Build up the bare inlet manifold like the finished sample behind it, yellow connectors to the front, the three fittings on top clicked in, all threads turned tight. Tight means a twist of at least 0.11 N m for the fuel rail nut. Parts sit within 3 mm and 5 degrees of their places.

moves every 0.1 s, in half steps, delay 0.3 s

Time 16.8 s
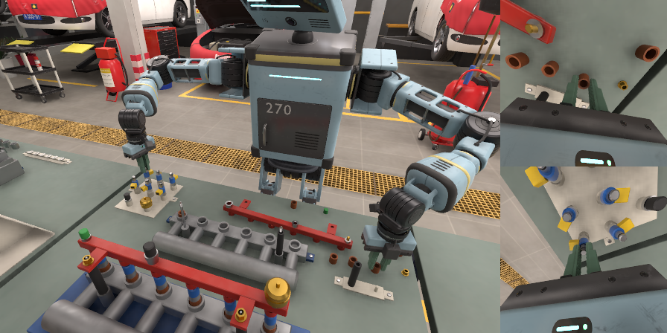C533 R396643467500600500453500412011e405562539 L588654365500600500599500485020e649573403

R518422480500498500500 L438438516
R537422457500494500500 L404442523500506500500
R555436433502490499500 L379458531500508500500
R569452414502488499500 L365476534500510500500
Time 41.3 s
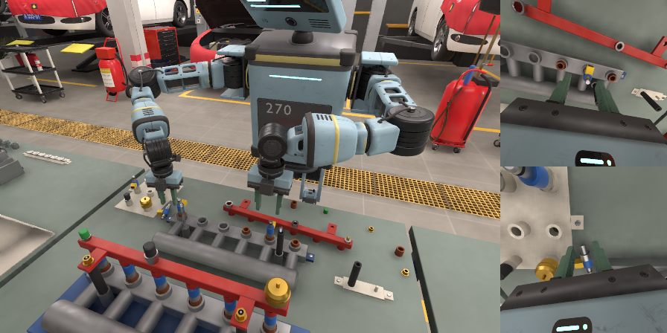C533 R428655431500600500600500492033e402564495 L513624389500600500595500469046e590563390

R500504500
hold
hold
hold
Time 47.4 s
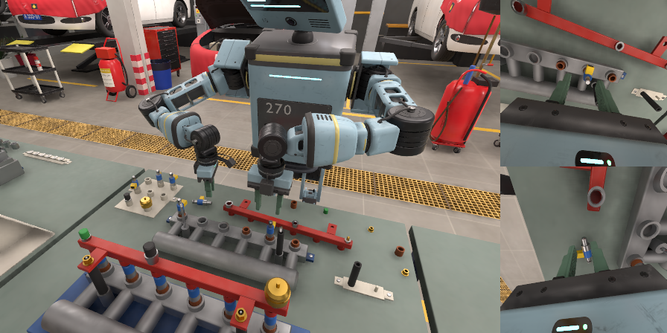C533 R465645434501600500492500400027e409588488 L513624389500600500595500469046e590563390

R449508507494502425500
R448518504492502426500
R454532499492502436500
R470538499495502455500
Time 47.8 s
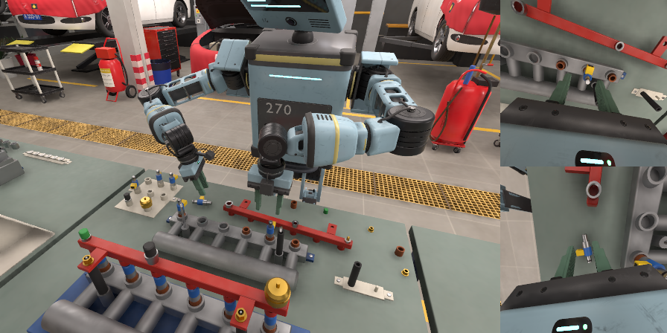C533 R458644435535593498491501400032e405583502 L513624389500600500595500469046e590563390

R487534501497500477500
R498522501
R503510501
R503504501500500500500
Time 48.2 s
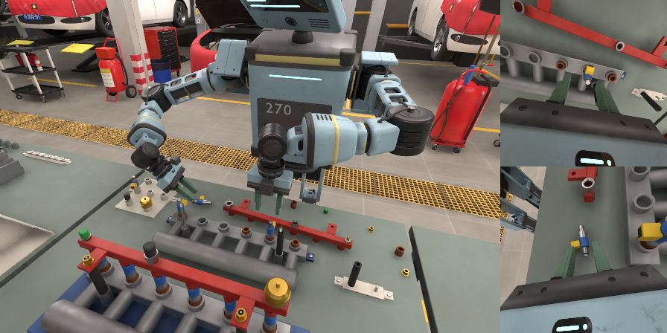C533 R450651435570572493489501401032e404584511 L513624389500600500595500469046e590563390

hold
R500500500
hold
hold
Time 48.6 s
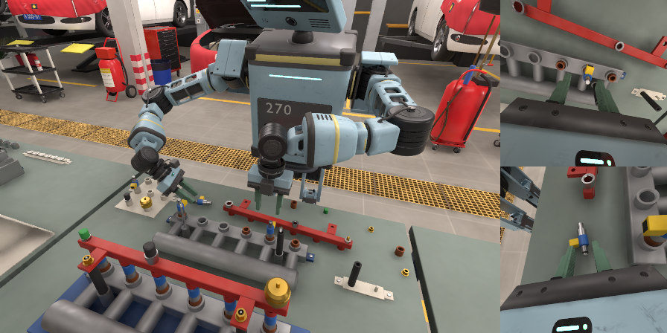C533 R450653436570571493490500401032e405585511 L513624389500600500595500469046e590563390

hold
R500504500
R498508501
R500516500
R500522500
R500518500
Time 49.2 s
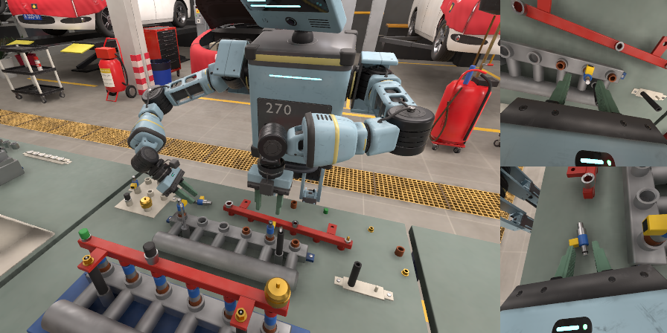C533 R450653436570571493490500401032e405586511 L513624389500600500595500469046e590563390

R498510501498500501468
R500504500
hold
hold
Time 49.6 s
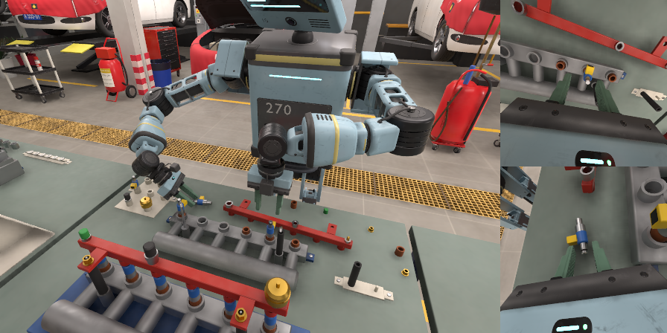C533 R450657436570571493490500401032e405587510 L513624389500600500595500469046e590563390

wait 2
R500498500
R500482500
R498464501501500504500
R488442503503500523500
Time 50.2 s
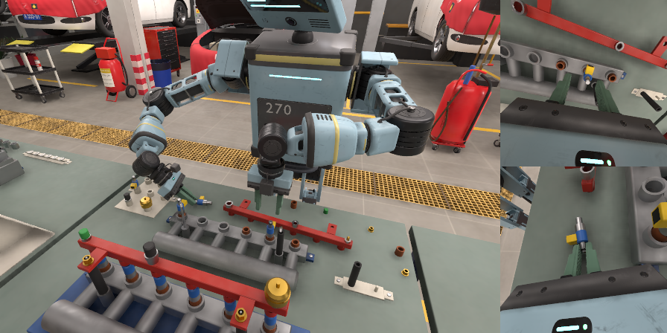C533 R450657436570571493490500400011e405588510 L513624389500600500595500469046e590563390

R476428505504500543500
R459430510508500568500
R443444514510500586500
R426458514510500595500
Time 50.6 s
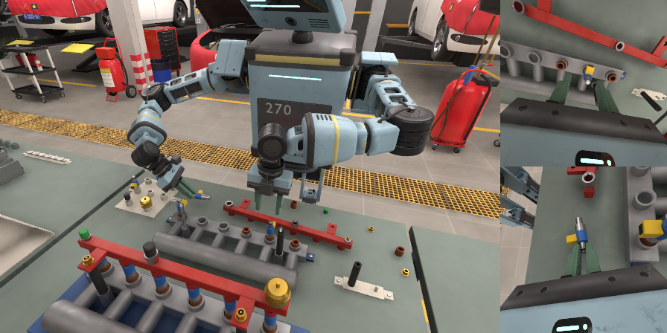C533 R448648436561579494490500400011e404583512 L513624389500600500595500469046e590563390

R416468516508502596500
R418478515510502595500
R430486513511502593500
R454492508508500570500
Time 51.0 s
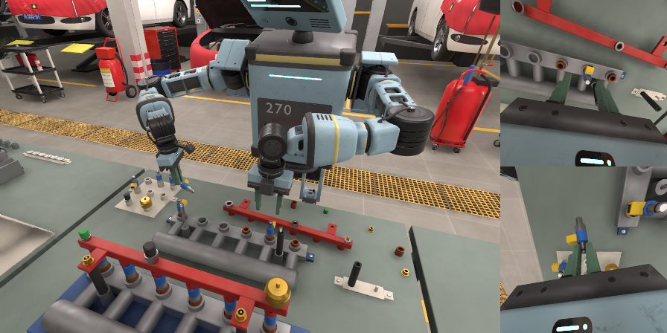C533 R435637439503600500491500400011e402575510 L513624389500600500595500469046e590563390

R474496506505500545500
R483498507504500531500e507508474
R487498505505500528500e503492471
R488498503504500526500e501474463
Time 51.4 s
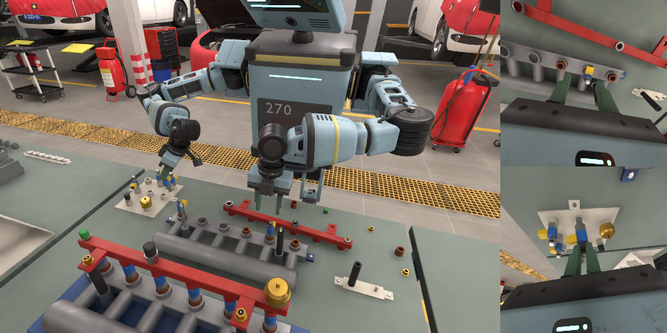C533 R422633441448585505490500400011e404580501 L513624389500600500595500469046e590563390

R491504499503500518500e502476471
R494512502502500510500e502492484
R498508501
hold
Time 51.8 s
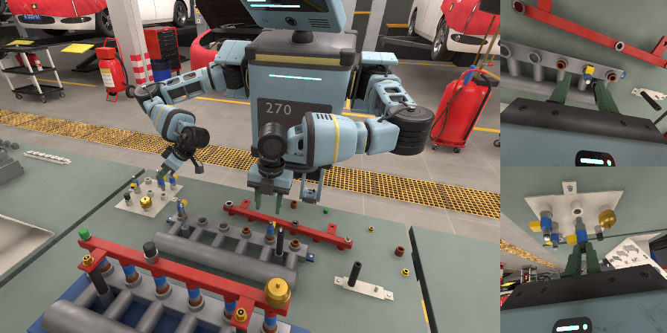C533 R419633442432573507490500400011e404578494 L513624389500600500595500469046e590562390

hold
hold
hold
hold
hold
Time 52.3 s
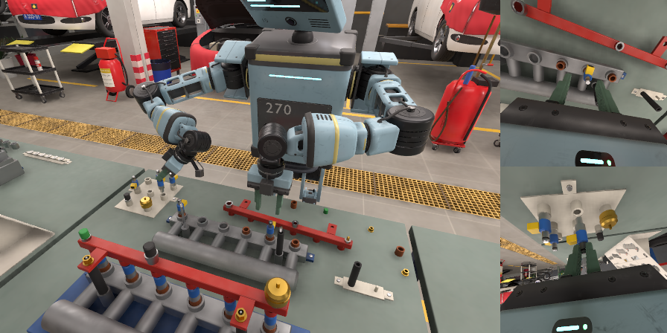C533 R418635442430571507490500400011e405577492 L513624389500600500595500469046e590563390

R500504500
R502510499
R502518499
R500524500
R501526502
R500524500
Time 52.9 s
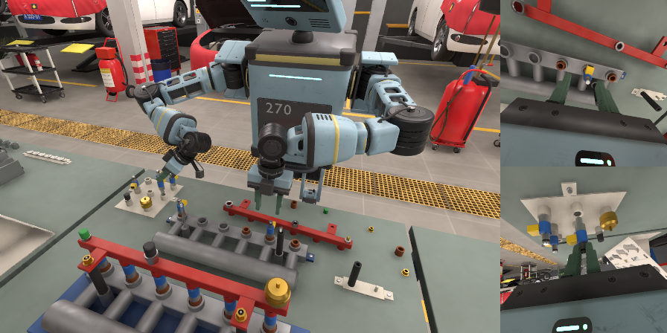C533 R419636442430571507490500400011e405578492 L513624389500600500595500469046e590563390

R500518500
R500512500
R502508499
R502506499
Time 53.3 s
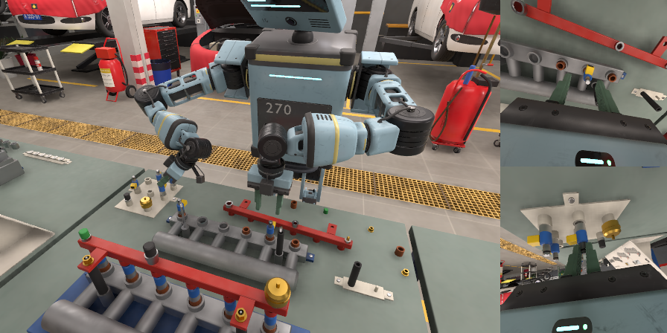C533 R418641442430571507490500400011e406580492 L513624389500600500595500469046e590563390

R500508500501500497500
hold
hold
hold
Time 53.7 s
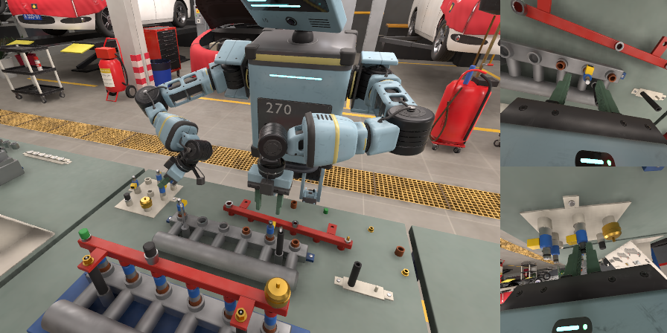C533 R419642442429570507490500400011e406581491 L513624389500600500595500469046e590563390

hold
R501504502
R501502502499500498515
hold
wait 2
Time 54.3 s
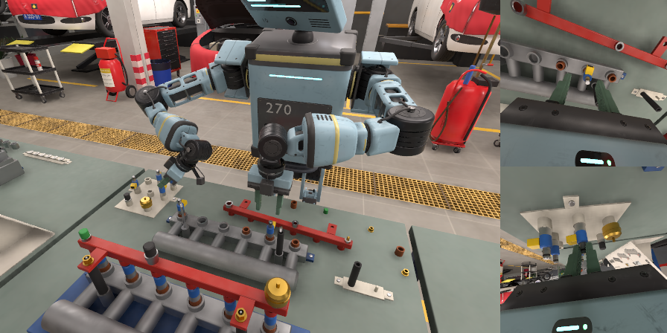C533 R419642442430571507490500400011e406581491 L513624389500600500595500469046e590563390

hold
R500500500
R500496500
R504490499
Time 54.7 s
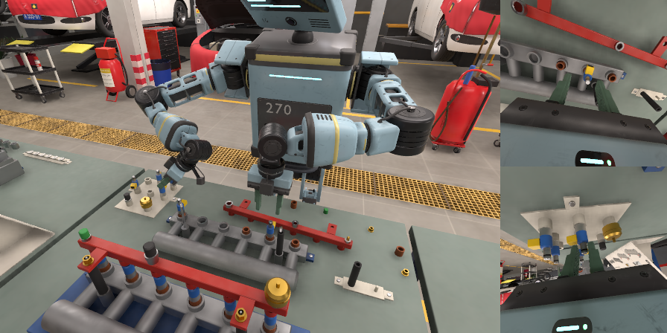C533 R419643442430571507490500400024e406581491 L513624389500600500595500469046e590563390

R506480500
R513464499e498480490
R516452498e496458480
R514458497e497456477
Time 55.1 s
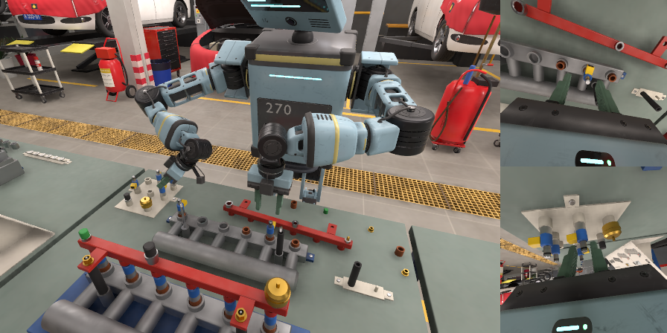C533 R419641442430571507490500400026e406580491 L513624389500600500595500469046e590563390

R508472499e498466484
R504488500
hold
hold
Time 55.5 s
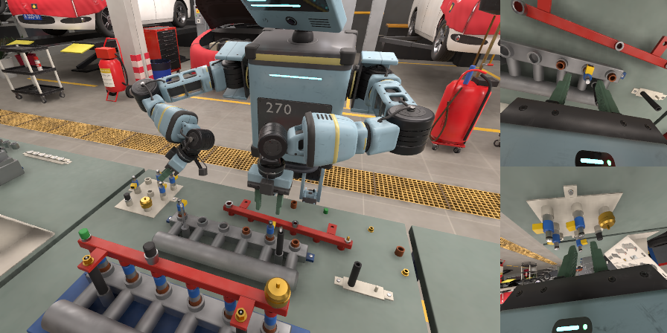C533 R422632441430571507490500400026e405573488 L513624389500600500595500469046e590562390

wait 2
R500492500 L500494500
R498486501500496496510 L504488500
R496490500499488481500 L523488497
R495500498499480464500 L548492496500498500500
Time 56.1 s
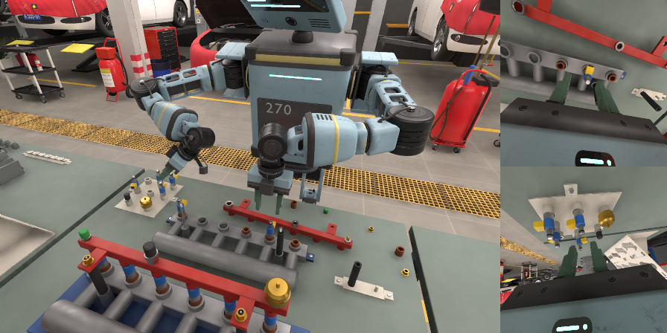C533 R422631441430571507490500400026e405572487 L513624389500600500595500469046e590563390

R491506499503472447500 L583496493
R489508500505464436500 L614498489500496500500
R490512502507462431500 L632500486502494499500
R493520503510464434500 L639502486502494499500
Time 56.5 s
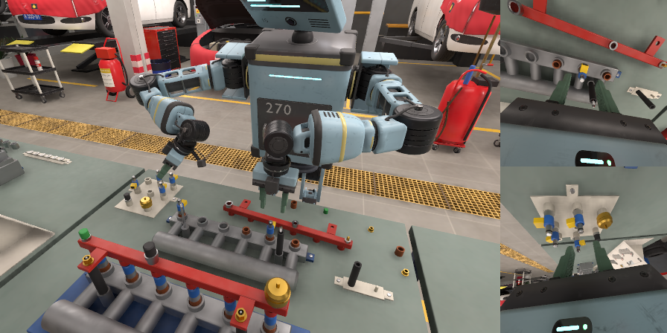C533 R421630441440580502498501400036e402568495 L518622388500600500595500470046e595561389

R494534502511470451500 L639502486502492499500
R496542501507480469500 L638502484499492498500
R501542502505490485500 L640508485499492498500e623494555
R500532500502496495500 L641518487502490499500e618496565
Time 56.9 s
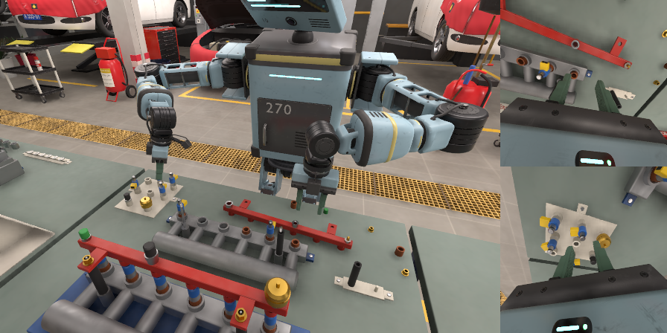C533 R419633442485599497525501403036e400563514 L545621386499600500596501473046e622561391

R501518502 L639532486502490499500e609506573
R500506500 L638548484499494498500e596512578
L632566486499496498500e580512578
L622580488499496498500
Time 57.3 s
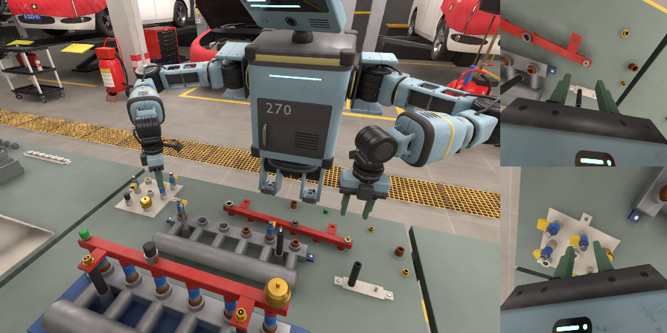C533 R419641442500600500534500406036e400565514 L575623383499600500598501480046e649560402

L591586492499496498500
L558586494
L526564496
L508540499
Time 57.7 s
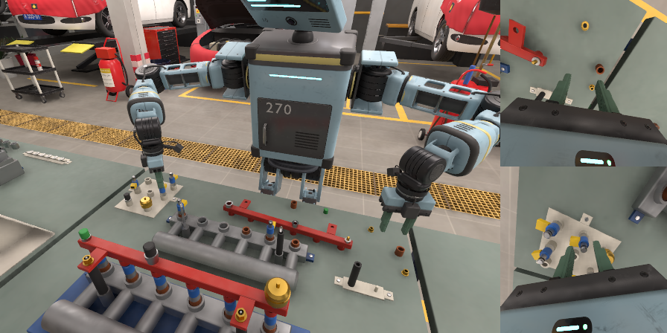C533 R419641442500600500534500406036e401565514 L603637380500600500599500484046e667563418

L500518500
hold
hold
hold
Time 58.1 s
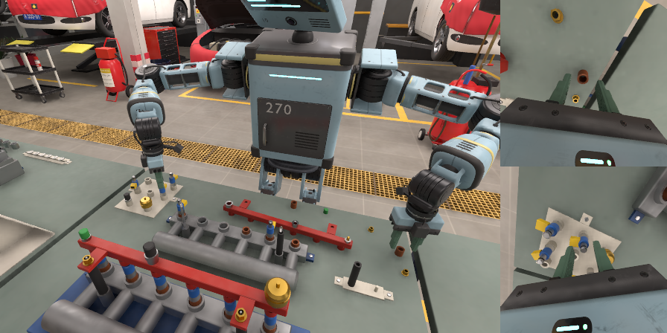C533 R419642442500600500534500406036e401565514 L611651379500600500599500485046e669567421

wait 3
R500506500
R500510500
R498510501
R500508500500500500464
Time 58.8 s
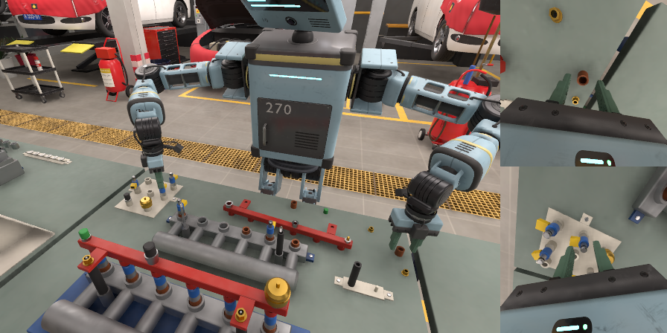C533 R419642442500600500534500406036e401565514 L611652379500600500599500485046e668567421

hold
hold
hold
hold
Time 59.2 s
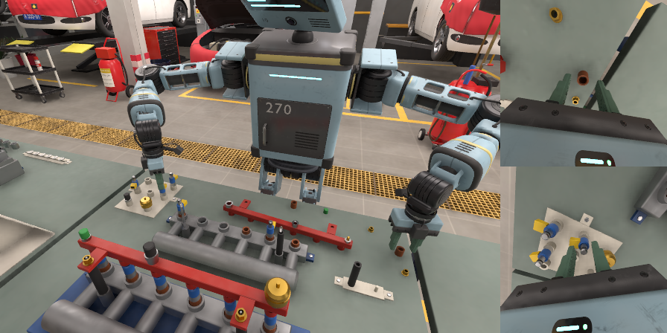C533 R419644442500600500534500406023e401566514 L611652379500600500599500485046e668567421

hold
R500496500
R500482500
R502460499
R513428495
R528400485500502500500e498474490
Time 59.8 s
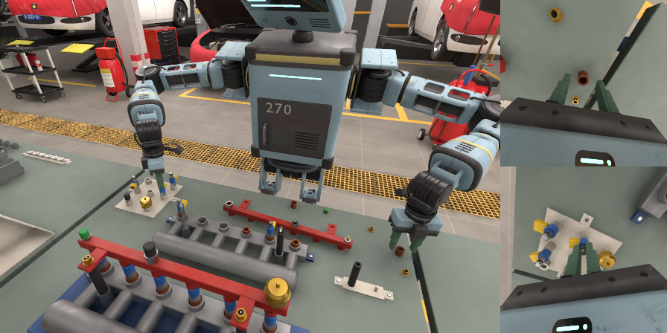C533 R419643442500600500534500406011e401566514 L611652379500600500599500485046e668567421

R560390468502504499500
R590396451502504499500
R609424440500504500500
R618454434500506500500e519488380
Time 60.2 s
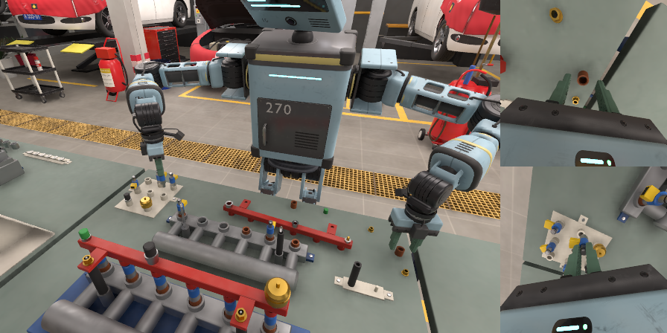C533 R423626439500600500533500406011e400562514 L611652379500600500599500485046e668567421

R624480432500508500500e531490372
R624494432500510500500e544496373
R624500432499512498500e555500377
R624500432499512498500e565500382
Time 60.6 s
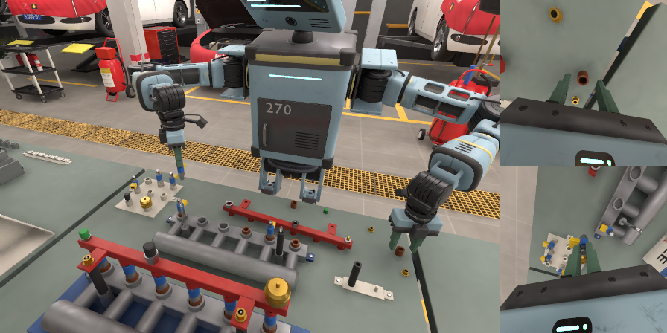C533 R447612426500600500529500404011e402559493 L611652379500600500599500485046e668567420

R622502432499514498500e575502386
R622496432497514499500e587498394
R624498432498512501500e597498403
R624500432498510501500e605498411
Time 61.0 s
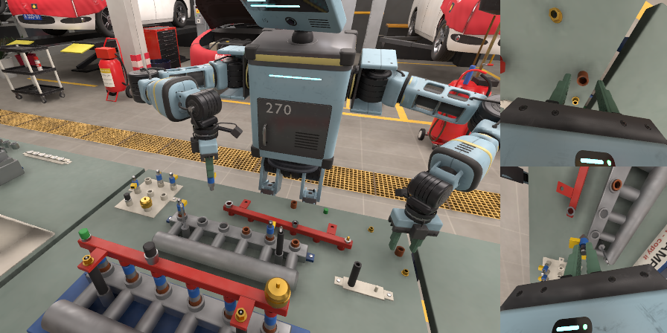C533 R474612412500600501520501402011e414558466 L611652379500600500599500485046e668567420

R622502432499510498500e611500422
R622504432499508498500e617502432
R620514433497506499500e624506444
R615534437498506501500e626516454
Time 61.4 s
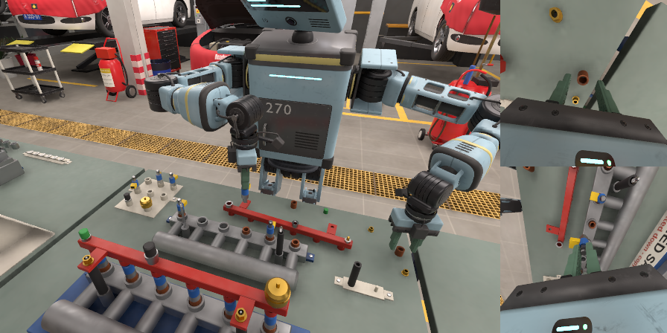C533 R500611397500600501511501401011e435558444 L611652379500600500599500485046e668567421

R592558449e607530471
R564574462e580540484
R532562477497502499500e543532496
R509542490
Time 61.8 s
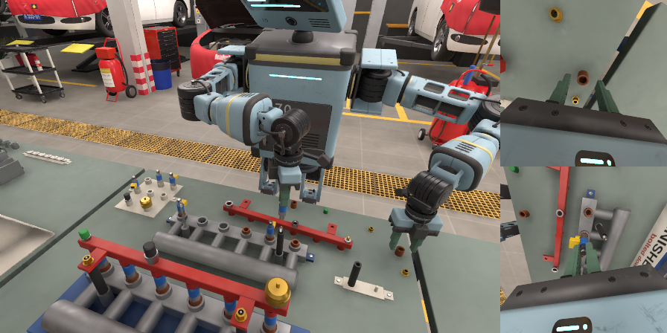C533 R526616383500600501506501400011e461559431 L611652379500600500599500485046e668567420

R497518499
R498508501
hold
hold
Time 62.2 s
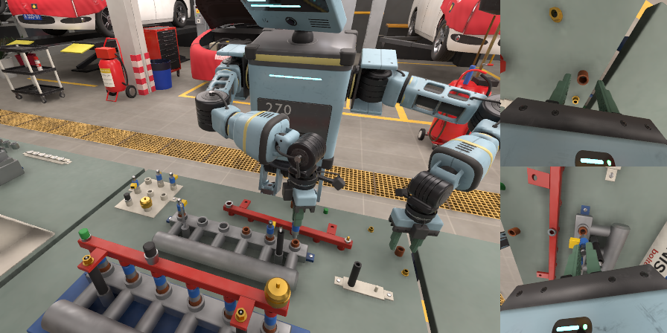C533 R532628379500600500505500400011e473566429 L611651379500600500599500485046e669567421

hold
R498500501
hold
hold
hold
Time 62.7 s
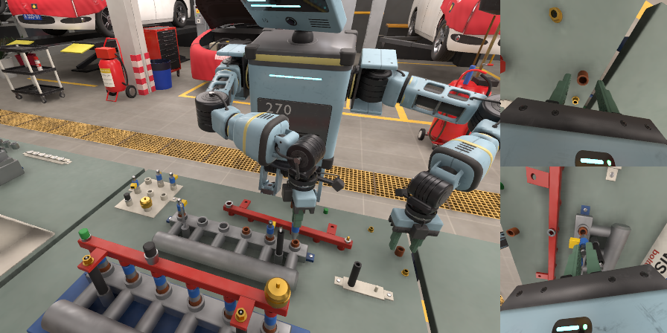C533 R532628379500600500505500400011e473566429 L611652379500600500599500485046e668567421

R504506500500496500500 L498506501
R509512501 L498512501
R506520500500496500500 L498514501
R502524499 L500510500
R500530500
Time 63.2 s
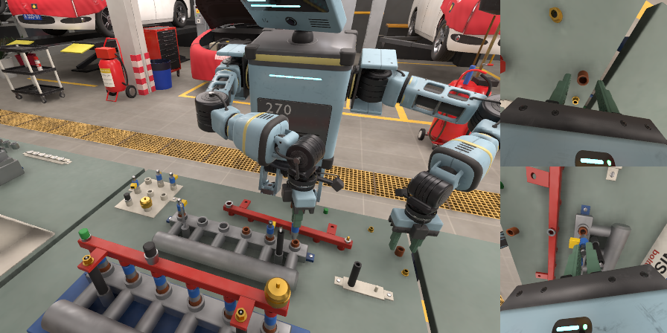C533 R532628379500600500506500400011e473567429 L611652379500600500599500485046e668567420

R500532500
R500522500
hold
R500502500 L500500500
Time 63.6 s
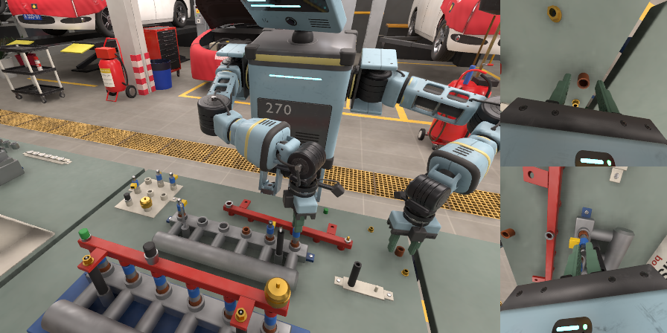C533 R533634379500600500508500400011e475570429 L611654379500600500599500485046e668568420

hold
hold
R500502500500500500513 L500500500500500500460
L500500500500500500460
L500500500500500500462
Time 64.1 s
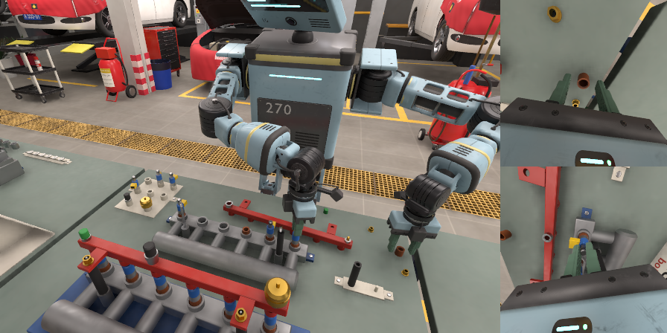C533 R533636379500600500508500400011e475571430 L611654379500600500599500485046e668568420

R500500500
hold
hold
R500492500 L498490501
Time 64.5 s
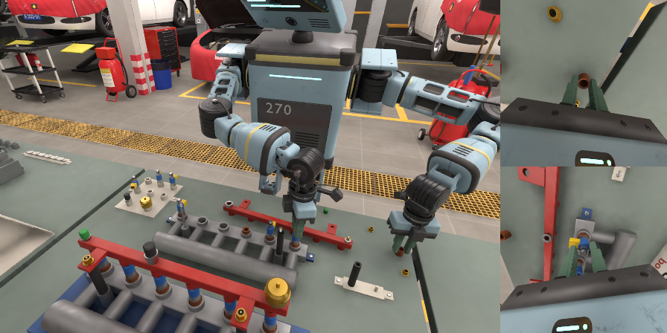C533 R533637379500600500508500400024e475571430 L611654379500600500599500485020e668568420

R500476500 L497474499
R497462503500500500512 L481446501
R490458508 L455420505
R469466521e457478504 L422408509501502502500e474476467
R442480538500502500500e423482513 L391412513
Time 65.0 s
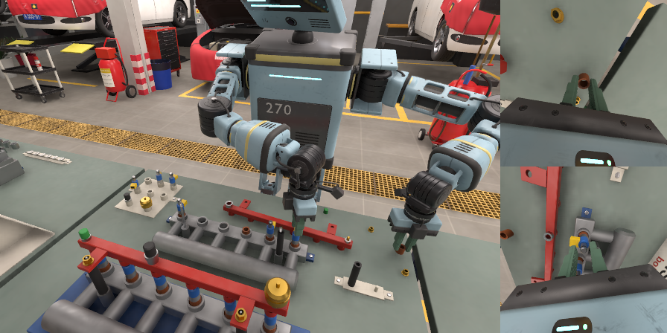C533 R533633379500600500508500400024e475570430 L610650379500600500599500485020e668567420

R416492555e394492525 L370424515502504499500
R399498570e380498539 L362440516502504499500
R389500578e375498554 L363458518500504500500
R387498579e379496565 L363472518498506501500
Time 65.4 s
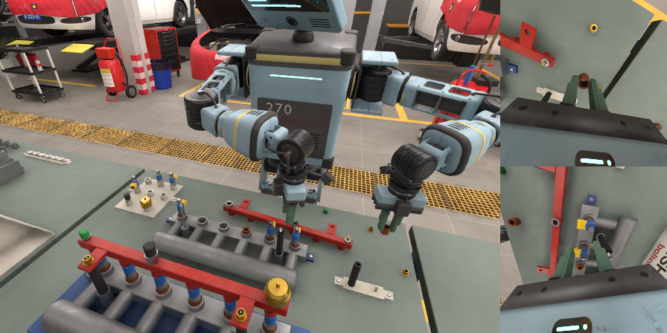C533 R524627386500600499507499400036e465566431 L592631381499600500599501484020e663563414

R388502581502502499500e385498573 L363488518500508500500
R387502579e393496583 L364496515501508502500
R387500579 L364498515501508502500
R387500579501502502500 L365498517501508502500
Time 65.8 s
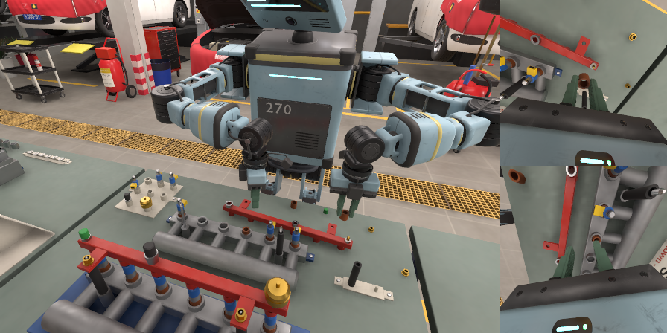C533 R501627402500600499507499400036e439565442 L562623385500600500598500479020e641560398

R386502582 L365502519500508500500
R387500579503502501500 L363500518498506501500
R387500579502502499500e437486630 L362502516498506501500
R387502579e449484638 L364506515499506503500
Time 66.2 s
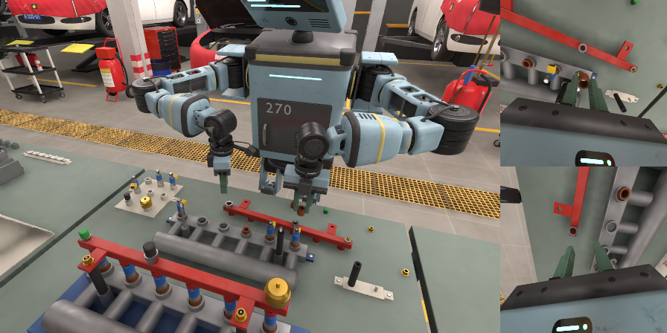C533 R477627419500600499505499400036e417565462 L533623389500600501597500474020e613562389

R390502580e464488643 L366518514499504503500
R390502580501502502500 L368530514498504501500
R391512578 L387548513
R398526573 L413562509
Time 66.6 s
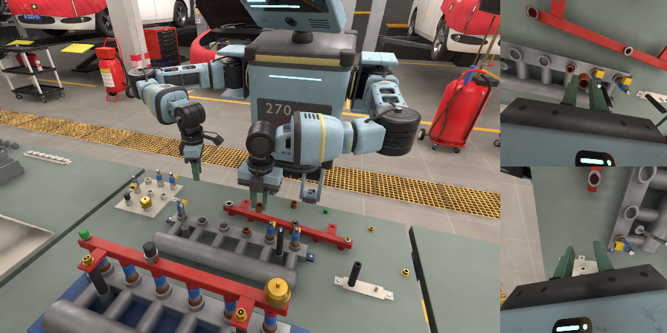C533 R452627436501600500505500400036e403563491 L503624392500600501595500470020e583563391

R416538559 L447560502497502503500
R443552540 L478546498
R468554521 L496528495
R488542507 L501512497
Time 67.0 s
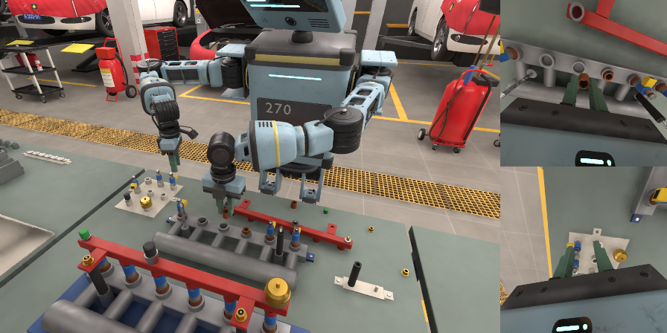C533 R430631453500600500504500400036e401561520 L481634396501600501595500468020e558569403

R496526501
hold
hold
hold
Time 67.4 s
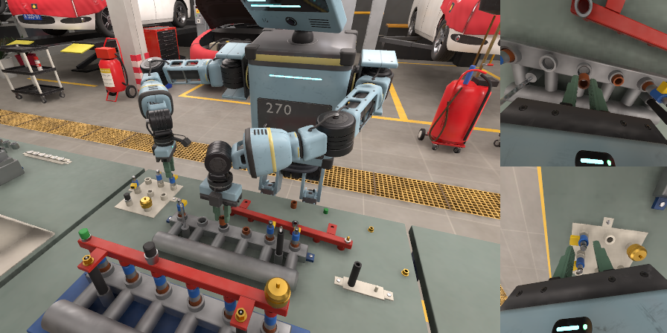C533 R424641457500600500504500400036e402562527 L479640395499600500595500468020e555572405

hold
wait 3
R502506499 L501508504
R502510499 L502514510
R502510499 L501520508
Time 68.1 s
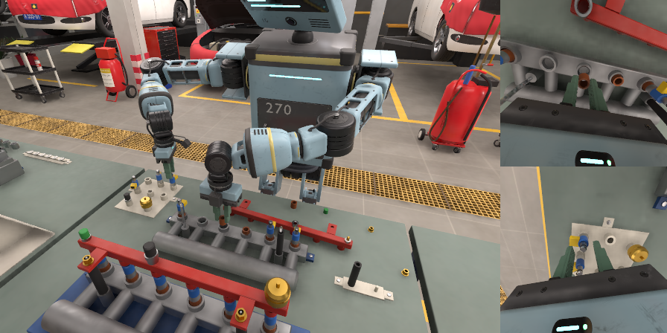C533 R424641457500600500504500400036e402562527 L480640395500600500595500468020e555572405

R500506500 L501524502
L500528500
L500528500
L500518500
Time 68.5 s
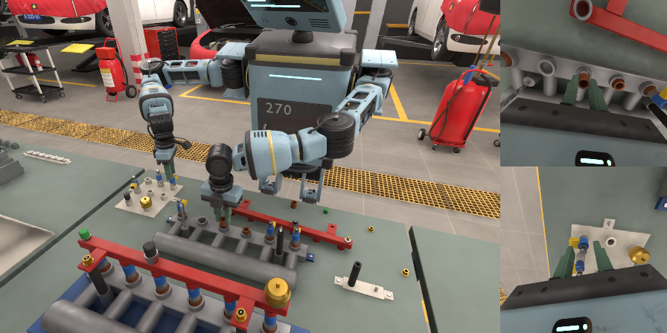C533 R424643457500600500504500400036e402562526 L480643396499600500595500468020e555574406

hold
hold
R500500500500500500464 L500504500500500500514
hold
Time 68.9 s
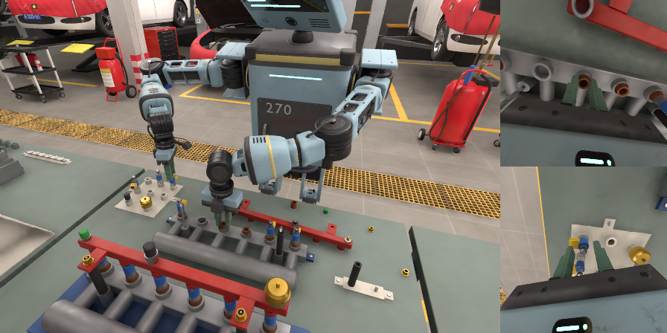C533 R424643457500600500504500400036e402562526 L480647396500600500595500468020e555576407

hold
hold
R501500497
hold
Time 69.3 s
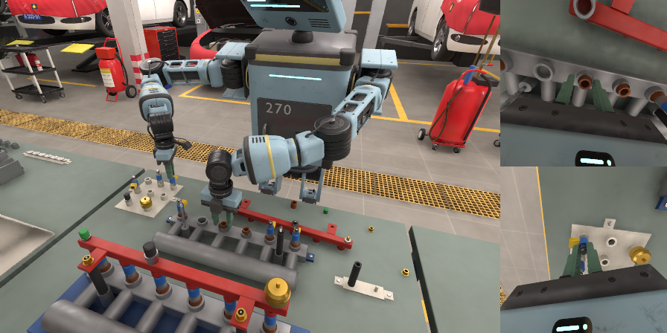C533 R424643457500600500504500400011e402562526 L479647397499600500595500468034e554576407

R500492500 L506494498
R500476500 L506478498
R505458496 L512446493500500500508
R515450488 L529418486
